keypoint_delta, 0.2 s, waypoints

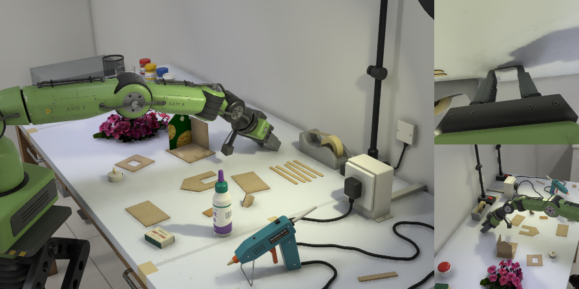R 117 668 1507, 49 69 53, -74 0 68, 41. Camera 686, -2 41 91, 100 4 0

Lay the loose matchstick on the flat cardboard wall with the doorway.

R498487498497500503504500497
